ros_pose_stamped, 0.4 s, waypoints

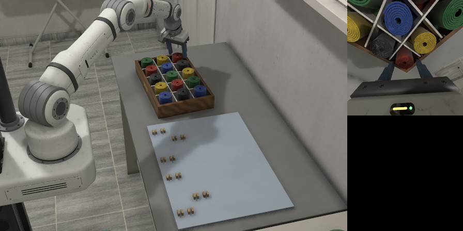R 598 578 866, 17 18 -97, -73 68 0, 61. Base. Camera 178 -1071 1804, 19 78 -60, 97 -24 -1
pose: {position: {x: 0.5978, y: 0.5785, z: 0.8662}, orientation: {x: -0.395, y: 0.910, z: 0.050, w: 0.114}}
gripper: {position: 0.0613}
base: {forward: 0.0000, left: 0.0000, turn_left: 0.000}

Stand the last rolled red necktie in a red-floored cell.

pose: {position: {x: 0.5535, y: 0.5747, z: 0.9294}, orientation: {x: -0.396, y: 0.912, z: 0.041, w: 0.095}}
gripper: {position: 0.0995}
